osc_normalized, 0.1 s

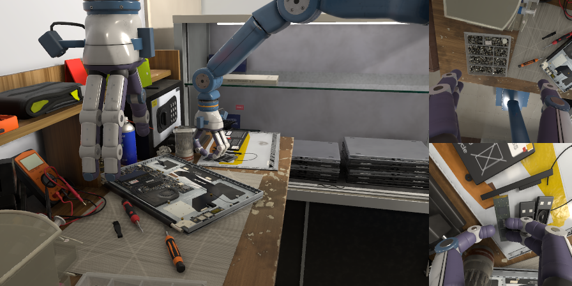R 634 -413 753, 0 0 -100, -85 52 0, 15, tips 0 -17 130, 12 15 130, -12 15 130. L 659 225 1011, 0 0 -100, 0 -100 0, 126, tips 0 75 145, 12 -74 147, -12 -74 147. Camera 508 638 1153, 10 -94 -32, -99 -10 -1

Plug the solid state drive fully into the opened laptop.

[0.000, 0.000, 0.000, 0.000, 0.000, 0.000, 0.76, 0.000, 0.000, 0.000, 0.000, 0.000, 0.000, 0.000, 0.000, 0.000, 0.000, 0.000, 0.000, 0.000, 0.000, 0.000, -1.00, 0.000, 0.000, 0.000, 0.000, 0.000, 0.000, 0.000, 0.000, 0.000]
